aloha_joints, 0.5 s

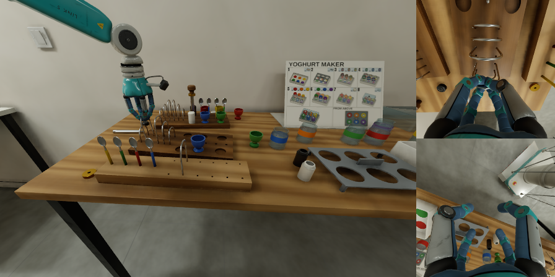R joints 99 79 -100 122 99 -69 -32, 388 -299 192, 1 1 -100, -2 100 1, 59, tips 0 -36 123, 36 0 123, 0 36 123, -36 0 123. L joints 84 73 -102 90 -80 63 -87, 485 418 105, 1 1 -100, -45 -89 -2, 0, tips 0 3 123, 6 0 123, 0 -5 124, -6 0 123. Torso joints 447. Base. Head 24 30. Camera 159 37 285, 79 35 -50, 41 -91 0
[1.470, 1.282, -1.776, 1.575, -1.390, 1.098, -1.520, 0.00, 0.000, 0.003, 0.123, 0.006, 0.000, 0.123, 0.000, -0.005, 0.124, -0.006, 0.000, 0.123, 1.720, 1.377, -1.750, 2.136, 1.735, -1.211, -0.559, 0.47, 0.000, -0.036, 0.123, 0.036, 0.000, 0.123, 0.000, 0.036, 0.123, -0.036, 0.000, 0.123, 0.447, 0.000, 0.000, 0.000, 0.418, 0.525]

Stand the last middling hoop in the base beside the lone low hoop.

[1.464, 1.278, -1.777, 1.572, -1.393, 1.092, -1.519, 0.00, 0.000, -0.022, 0.103, -0.027, 0.000, 0.093, 0.000, 0.030, 0.091, 0.028, 0.000, 0.093, 1.720, 1.377, -1.750, 2.136, 1.735, -1.211, -0.559, 0.47, 0.000, -0.037, 0.123, 0.037, 0.000, 0.123, 0.000, 0.037, 0.123, -0.037, 0.000, 0.123, 0.447, 0.000, 0.000, 0.000, 0.416, 0.525]
